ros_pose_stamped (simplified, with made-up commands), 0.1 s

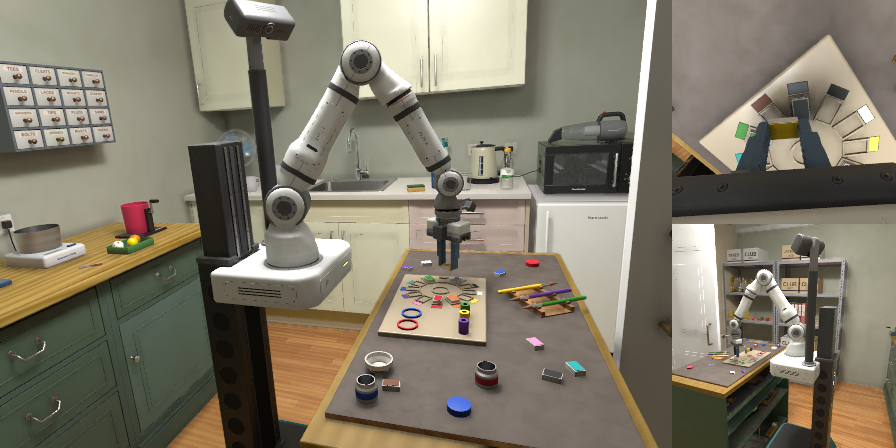R 466 124 79, -1 1 -100, 85 -53 -1, 30. Base. Camera 586 -1019 486, -35 91 -24, 94 34 -7
pose: {position: {x: 0.4656, y: 0.1243, z: 0.0795}, orientation: {x: -0.876, y: -0.483, z: 0.000, w: 0.004}}
gripper: {position: 0.0300}
base: {forward: 0.0000, left: 0.0000, turn_left: 0.000}

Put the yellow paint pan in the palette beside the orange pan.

pose: {position: {x: 0.4897, y: 0.0757, z: 0.0777}, orientation: {x: -0.867, y: -0.498, z: 0.001, w: 0.003}}
gripper: {position: 0.0270}
